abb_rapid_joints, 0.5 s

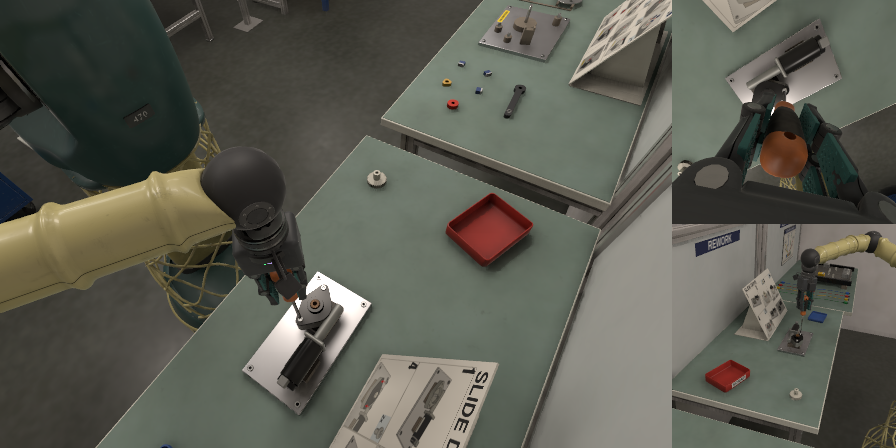R joints 107 33 78 106 102 84 107, 699 -37 218, 0 0 -100, -58 -81 0, 30. Torso joints 703. Camera 960 -134 746, -44 36 -83, 71 70 -8
MoveAbsJ [106.5,33.2,78.2,106.2,102.4,83.8,106.6], vmax, fine, tool0;
g_MoveTo 30.3;
Set_torso [703.5];

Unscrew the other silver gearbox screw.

MoveAbsJ [106.2,33.3,78.0,106.3,102.1,83.5,106.4], vmax, fine, tool0;
g_MoveTo 21.0;
